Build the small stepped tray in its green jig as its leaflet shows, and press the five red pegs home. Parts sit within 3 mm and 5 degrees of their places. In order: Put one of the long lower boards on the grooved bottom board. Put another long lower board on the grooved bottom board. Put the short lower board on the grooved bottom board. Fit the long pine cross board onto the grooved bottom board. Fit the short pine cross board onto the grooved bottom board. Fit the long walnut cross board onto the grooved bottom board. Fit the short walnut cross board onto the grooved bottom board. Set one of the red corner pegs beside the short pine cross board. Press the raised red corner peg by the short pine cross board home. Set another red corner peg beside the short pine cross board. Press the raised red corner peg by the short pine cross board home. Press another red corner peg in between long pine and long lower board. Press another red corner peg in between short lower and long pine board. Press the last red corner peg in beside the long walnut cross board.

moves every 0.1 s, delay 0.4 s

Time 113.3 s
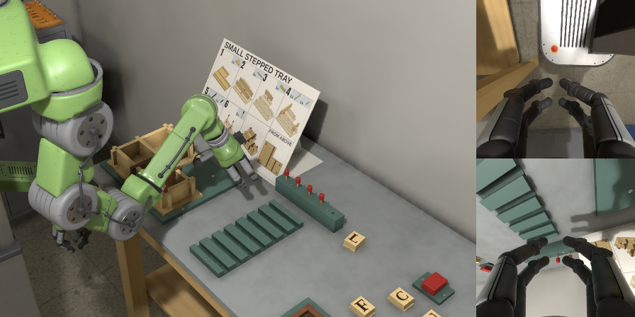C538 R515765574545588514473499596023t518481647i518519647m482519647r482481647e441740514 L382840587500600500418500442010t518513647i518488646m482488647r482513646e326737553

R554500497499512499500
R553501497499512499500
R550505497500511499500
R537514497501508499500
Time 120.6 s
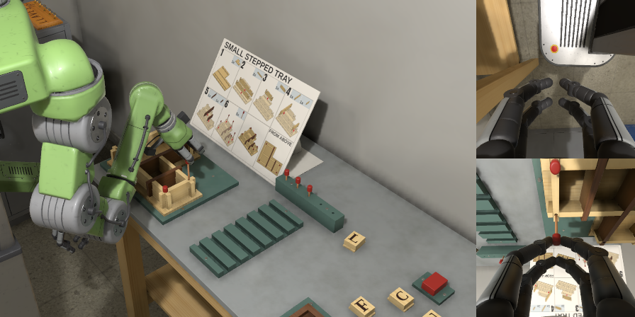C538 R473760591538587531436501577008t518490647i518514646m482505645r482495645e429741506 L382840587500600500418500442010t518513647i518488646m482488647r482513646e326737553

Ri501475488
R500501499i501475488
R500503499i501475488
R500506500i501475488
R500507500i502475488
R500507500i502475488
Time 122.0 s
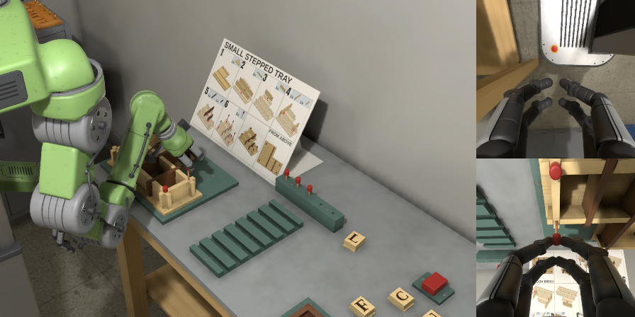C538 R473765591538587531436500577008t518490647i518514646m482505645r482495645e429742504 L382840587500600500418500442010t518513647i518488646m482488647r482513646e326737553

Rt500499500i500501500m500501500r500499500
Rt500498500i500501500m500501500r500499500
Rt500498500i500502500m500502500r500498500
Rt500498500i500502500m500502500r500498500
Rt500494499i500507500m500508500r500492500
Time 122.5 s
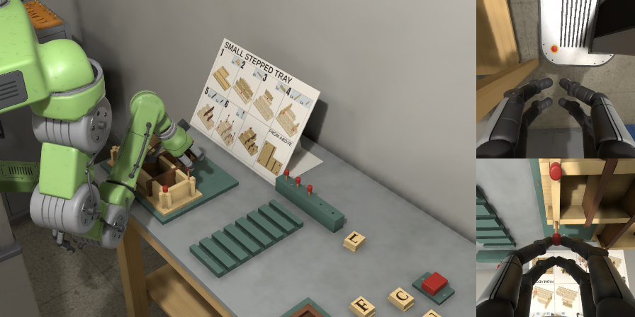C538 R473765591538587531436500577009t518490647i518515647m482506645r482494645e429742504 L382840587500600500418500442010t518513647i518488646m482488647r482513646e326737553

Rt500492500i500507500m500511501r500489501
Rt500494500i500504500
Ri500499500m500506501r500494501
Rm500503500r500497500
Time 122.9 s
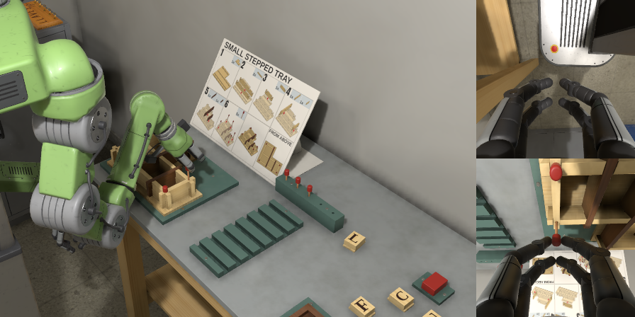C538 R473766591538587531436501577014t518487647i518517647m482508646r482492646e429742504 L382840587500600500418500442010t518513647i518488646m482488647r482513646e326737553

hold
R500498500
R500492500
R500487500
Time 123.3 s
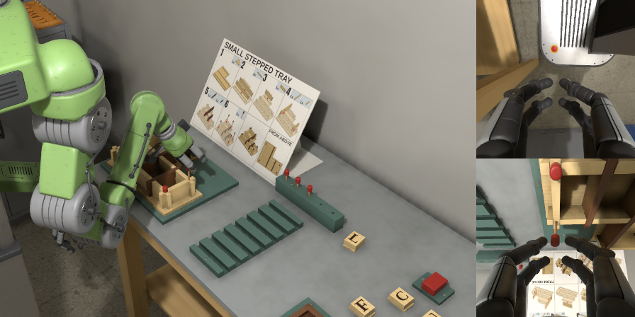C538 R473765591538587531436501577026t518480647i518521647m482519647r482481647e429742504 L382840587500600500418500442010t518513647i518488646m482488647r482513646e326737553

R499485500
R499487500
hold
R500498500
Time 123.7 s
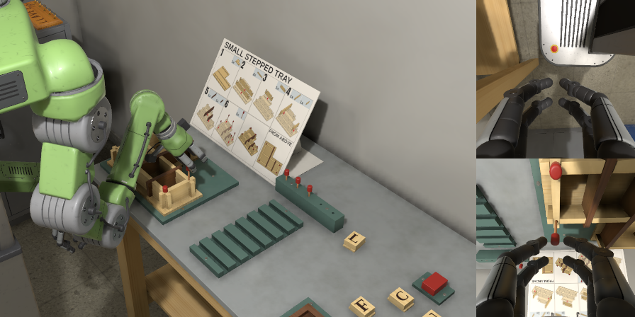C538 R473763591538587531436500577025t518480647i518520647m482520646r482480646e429741505 L382840587500600500418500442010t518513647i518488646m482488647r482513646e326737553

hold
hold
R501500498t500505499i500496500m500497500r500503500e499498498
R501501497t500506499i500495500m500495500r500505500e499498496
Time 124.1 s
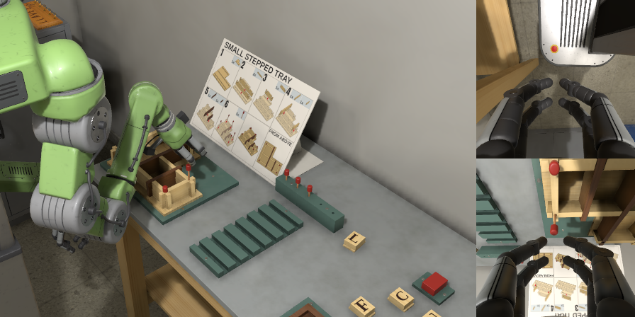C538 R473759591538587531436500577025t518480647i518520647m482520646r482480646e429740507 L382840587500600500418500442010t518513647i518488646m482488647r482513646e326737553

R501502497t500506500i500495500e499499497
Rt500505500i500495500m500495500r500505500e499501499
R500501499t500504500i500495500m500495500r500505500
R500501500t500505500i500495500m500495500r500505500
R500502500t500505500i500495500m500495500r500505500
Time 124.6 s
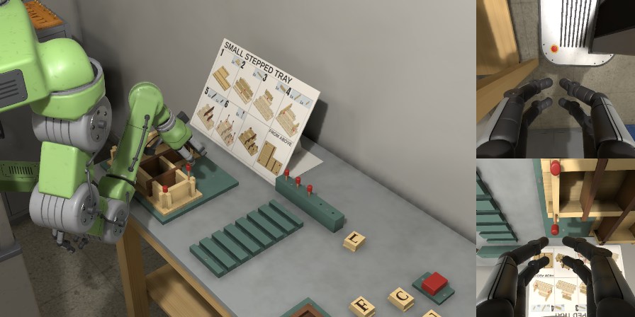C538 R473760590538587531436501577016t518485646i518517647m482517646r482483646e429740506 L382840587500600500418500442010t518513647i518488646m482488647r482513646e326736553

R500502500t500505500i500495500m500495500r500505500
R500502500t500505500i500495500m500495500r500505500
R500503500i500495500m500495500r500505500
R500506500t500508496i500488494m500489495r500511495
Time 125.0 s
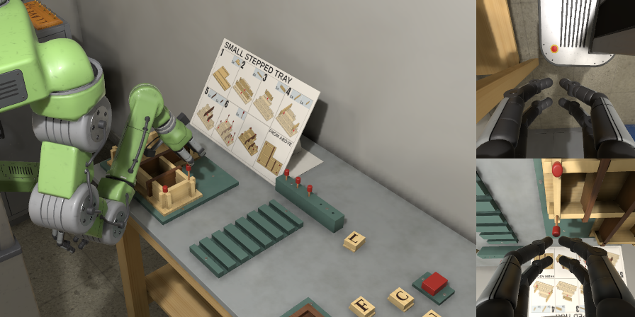C538 R473760590538587531436501577005t518490647i518511647m482511647r482489647e429740505 L382840587500600500418500442010t518513647i518488646m482488647r482513646e326737553

R500509500t500513493i500481490m500482491r500518491
R500510500t500522488i500469481m500471482r500529482
R500511500t500531479i500457467m500460468r500541468
R500511501t500533476i500455463m500458465r500542465
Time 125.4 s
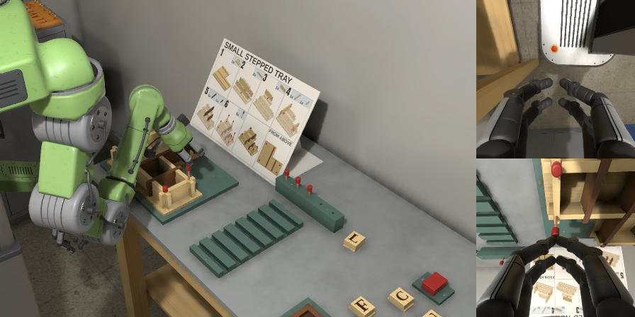C538 R473761590538587531436500577000t518494647i518508648m482507647r482493647e429741505 L382840587500600500418500442010t518513647i518488646m482488647r482513646e326737553

R499513500
R500515499
R501515499
R500515499
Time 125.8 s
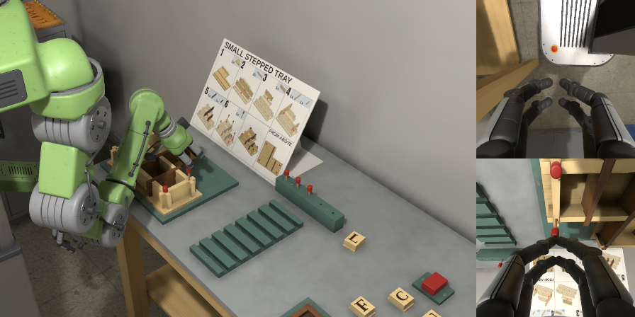C538 R473764591538587531436500577000t518494647i518507647m482505646r482495646e429742504 L382840587500600500418500442010t518513647i518488646m482488647r482513646e326737553

R500514500
R500513499
R501512499
R501510499
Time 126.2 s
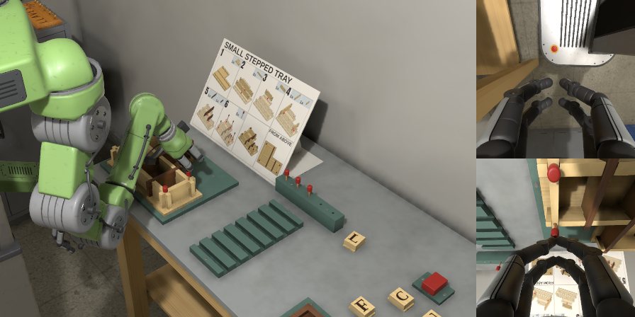C538 R473768591538587531436500577000t517495647i518508647m482505646r482496646e428743504 L382840587500600500418500442010t518513647i518488646m482488647r482513646e326737553

R501509499
hold
hold
R501504499t501532478i500455464m500459467r500541467
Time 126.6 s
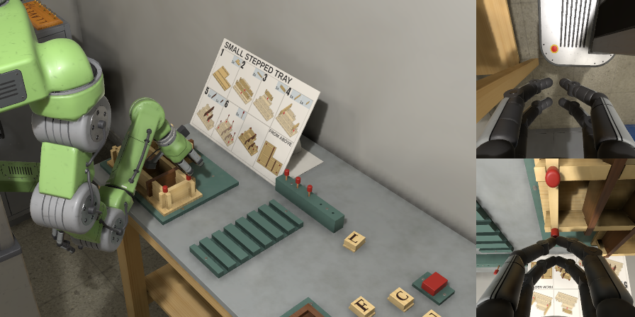C538 R473771591538587531436500577000t517495646i518508647m482505646r482496646e428743503 L382840587500600500418500442010t518513647i518488646m482488647r482513646e326737553

R500502499500500500500t501523485i500465476m500469478r500531478
R500501499t501503495i500489492m500493494r500507494
R501498499t501488500i500509499m500512500r500488500
R505490498500501500500t501486501i500513500m500514501r500486501
R511482497500503499500t501487502i500515501
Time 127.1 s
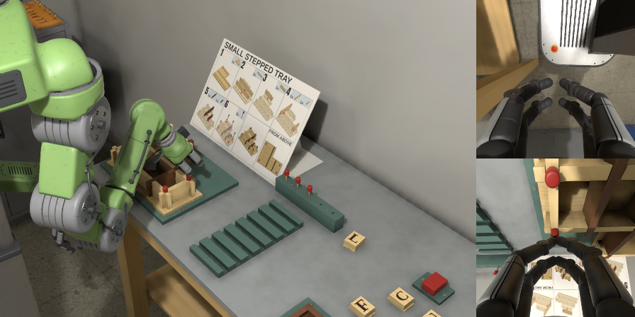C538 R472771591538587531436500577000t517495646i518508647m482505646r482496646e428743503 L382840587500600500418500442010t518513647i518488646m482488647r482513646e326737553

R524483496500507499500t500495501i500508501
R537488495500510500500i500502501
R547493494500513500500t500501500i500499500
R552498493500515500500
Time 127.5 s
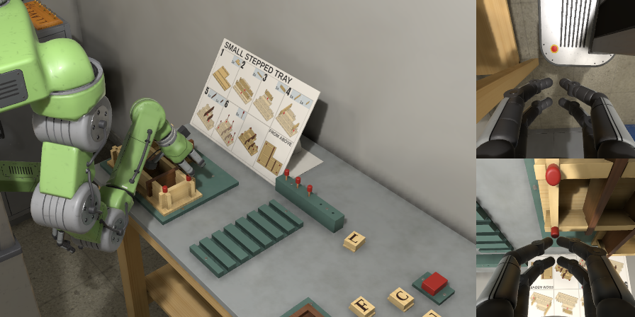C538 R474769591538587531437500577017t518483646i518515646m482515646r482485646e429743504 L382840587500600500418500442010t518513647i518488646m482488647r482513646e326737553

R555500492500515500500i500499500
R555499492500515499500
R555499492500515499500
R554500491500515499500
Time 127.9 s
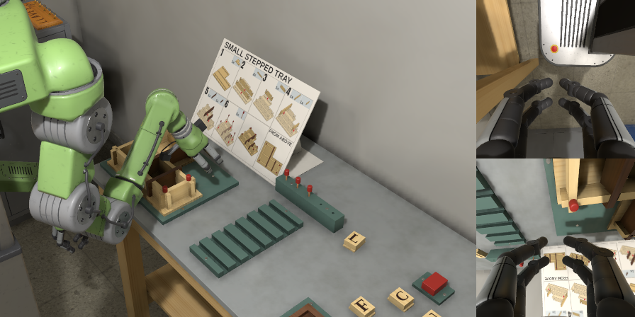C538 R490764589542587525449500586023t518481647i518520647m482519646r482481646e433741511 L382840587500600500418500442010t518513647i518488646m482488647r482513646e326737553

R554500491500516499500
R554500492500516499500
R555499493500515499500
R554499492500515499500
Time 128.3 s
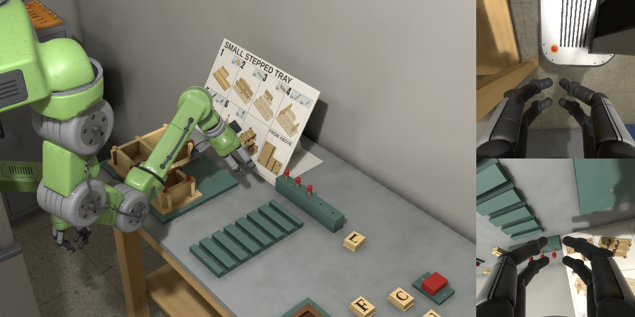C538 R513764585546587516468500595022t518481647i518519647m482519646r482481646e443739519 L382840587500600500418500442010t518513647i518488646m482488647r482513646e326737553

R553501492500515499500
R550505493500514499500
R538514495501510499500
R523522496501506499500
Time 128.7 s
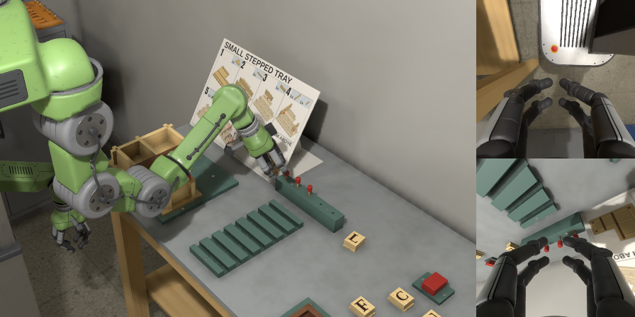C538 R536764582549587505490500599022t518481647i518519647m482519646r482481646e456734528 L382840587500600500418500442010t518513647i518488646m482488647r482513646e326737553

R509524498
R502519500500501499500
R498511500
hold
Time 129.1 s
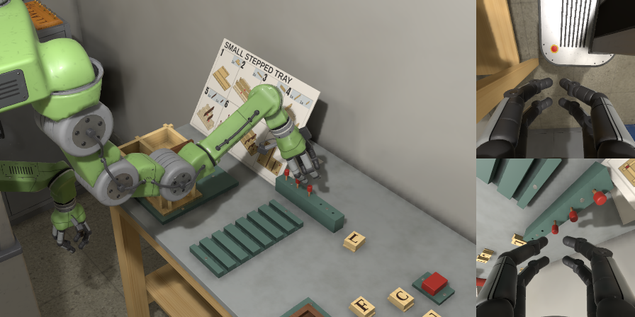C538 R554768579549587496507501600022t518481647i518519647m482519646r482481646e466729532 L382840587500600500418500442010t518513647i518488646m482488647r482513646e326737553

hold
hold
hold
hold
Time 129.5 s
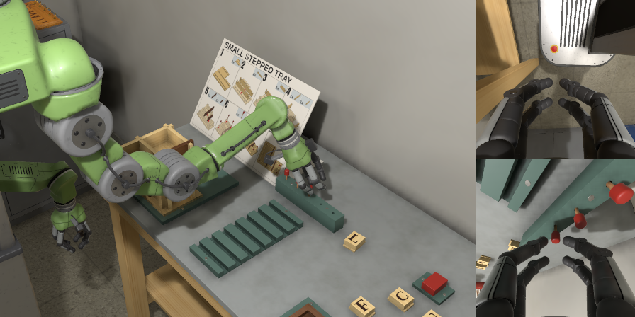C538 R556775579550587495509501600022t518481647i518519647m482519646r482481646e466731532 L382840587500600500418500442010t518513647i518488646m482488647r482513646e326737553

hold
hold
R499499499
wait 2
R499500500t500503500i500497500m500498500r500502500
R499501500t500505500i500495500m500496500r500504500
Rt500505500i500495500m500496500r500504500
Rt500505500i500495500m500496500r500505500
R499499499t500505500i500495500m500496500r500505500
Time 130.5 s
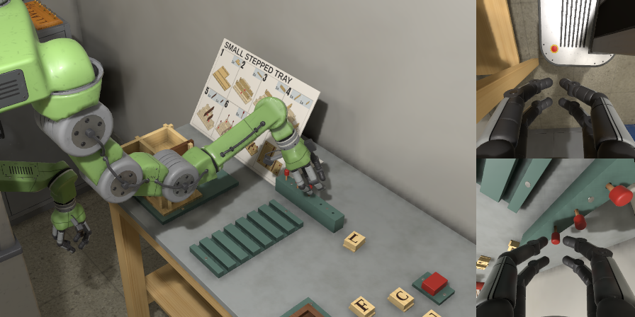C538 R555775579550587495509500600022t518481647i518519647m482519646r482481646e466731532 L382840587500600500418500442010t518513647i518488646m482488647r482513646e326737553

Rt500501500i500499500m500496500r500505500
Rm500495500r500505500
Rm500495500r500505500
Rm500495500r500505500
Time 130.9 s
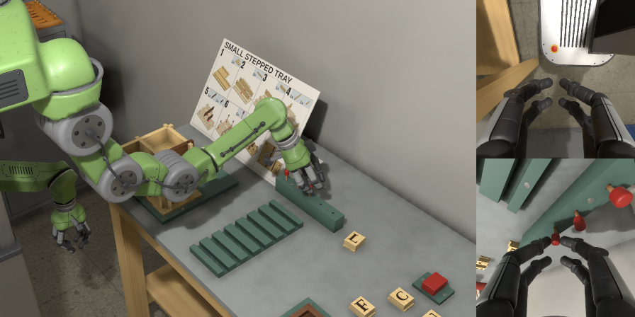C538 R555775579550587495509500600011t518487647i518514647m482514646r482487646e466731532 L382840587500600500418500442010t518513647i518488646m482488647r482513646e326737553

Rm500495500r500505500
Rt500502499i500497499m500499500r500501500
R499497499t500515493i500479490m500482490r500518490
R499488499t500526486i500463478m500467477r500533477
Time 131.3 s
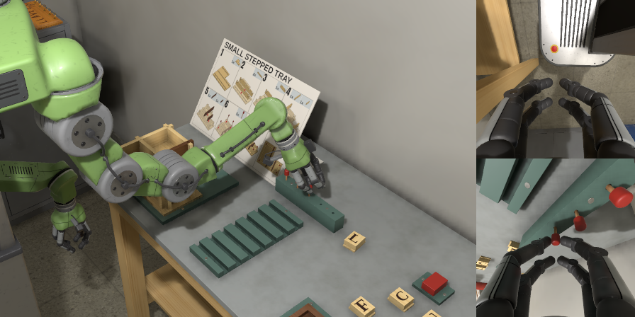C538 R555775579550587495509500600012t518487647i518515647m482508647r482493647e466731532 L382840587500600500418500442010t518513647i518488646m482488647r482513646e326737553

R499477500t500533479i500455467m500459466r500541465
R499466500r500540467
R496459501500499500500m500460469
R484458504500497500500
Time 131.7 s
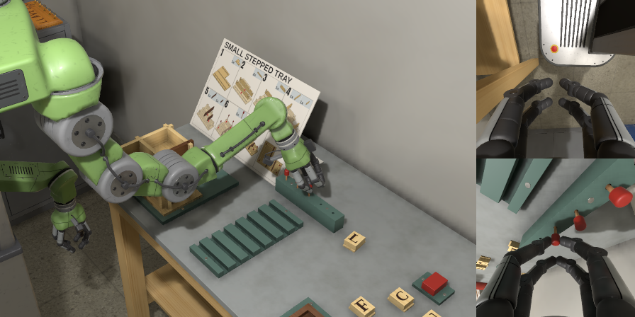C538 R555774579550587495509500600008t518489646i518512646m482505645r482495645e466731532 L382840587500600500418500442010t518513647i518488646m482488647r482513646e326737553

R470463509500496500500t500531480
R458476513500494500500e479498499 Le500501500
R451489516500492501500
R447497517499491501500
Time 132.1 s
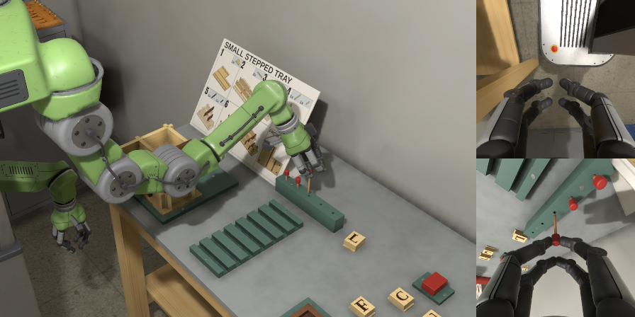C538 R553759580550586497507500600007t518490646i518512646m482505645r482496645e466727533 L382840587500600500418500442010t518513647i518488646m482488647r482513646e326737553

R447499518499492500500
R447501518500492500500
R447501518500492501500
R446500517499491501500
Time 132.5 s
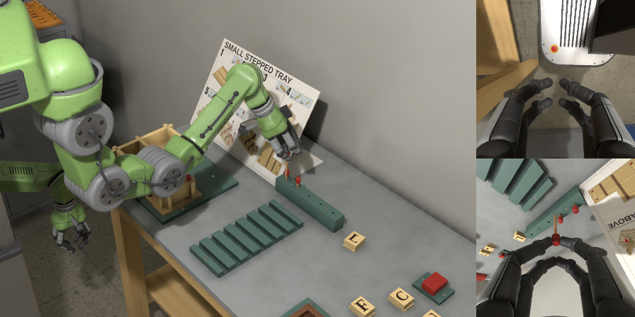C538 R534752586550586502497500600007t518490646i518512646m482505645r482496645e456728532 L382840587500600500418500442010t518513647i518488646m482488647r482513646e326737553

R446500517499491501500
R446500517500491500500
R447501517500491500500
R447501518500491501500
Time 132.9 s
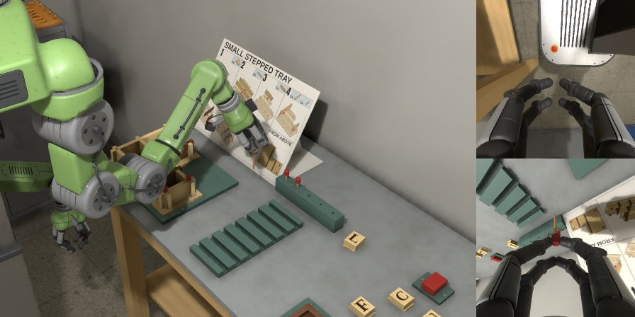C538 R512752594550586507485500599007t518490646i518512646m482505645r482496645e446732530 L382840587500600500418500442010t518513647i518488646m482488647r482513646e326737553

R448500518500492501500
R448500517500492501500
R447500517500491501500
R447500517500491501500
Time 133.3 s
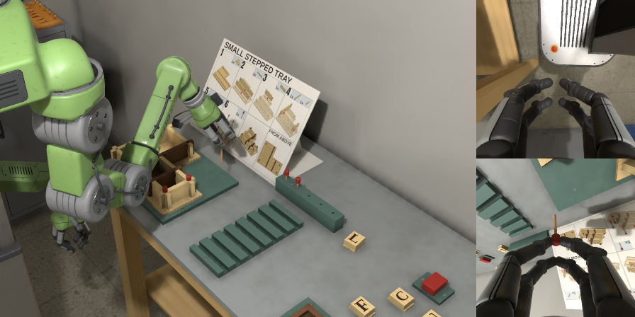C538 R490752601549586514472500596007t518490646i518512646m482505645r482496645e437733528 L382840587500600500418500442010t518513647i518488646m482488647r482513646e326737553

R448500517500491500500
R448500517500491500500
R448500517500491501500
R448500517500491501500
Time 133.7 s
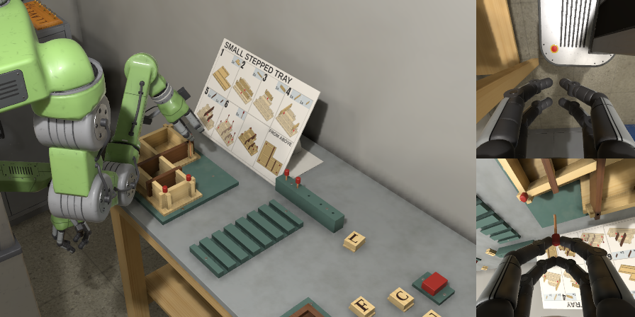C538 R468752609546586519461501592007t518490646i518512646m482505645r482496645e431733529 L382840587500600500418500442010t518513647i518488646m482488647r482513646e326737553

R448500517500492501500
R449500517501492501500e484494511
R450500517501491501500e484494511
R454503515500491500500e484496510
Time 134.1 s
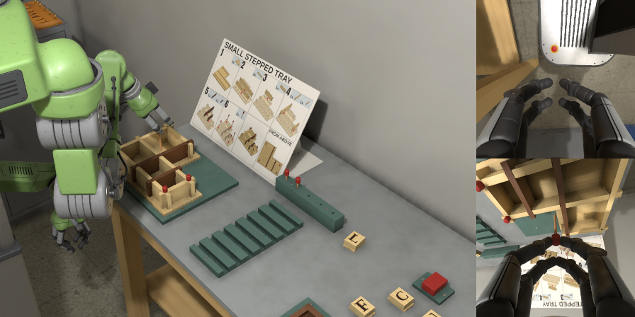C538 R447752616544587525450501586007t518490646i518512646m482505645r482496645e424732532 L382840587500600500418500442010t518513647i518488646m482488647r482513646e326737553

R461506513500493500500e486498508
R473510509501495501500e491500504
R484513505501497501500
R494509502
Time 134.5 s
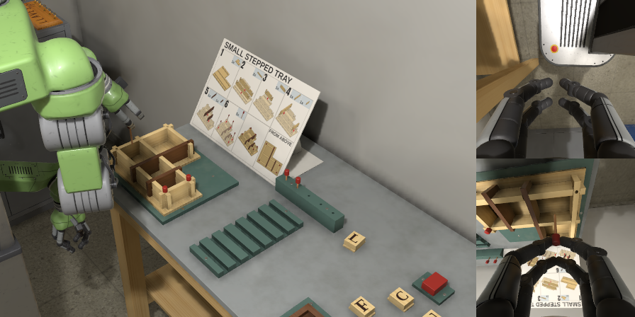C538 R426753624541586529440501580007t518490646i518512646m482505645r482496645e417730537 L382840587500600500418500442010t518513647i518488646m482488647r482513646e326737553

R499503500
hold
hold
hold
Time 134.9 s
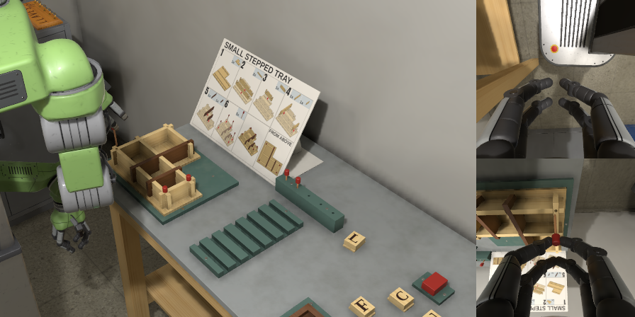C538 R417757627539586532436501577007t518490646i518512646m482505645r482496645e414730538 L382840587500600500418500442010t518513647i518488646m482488647r482513646e326737553

hold
hold
R502500499
hold
hold
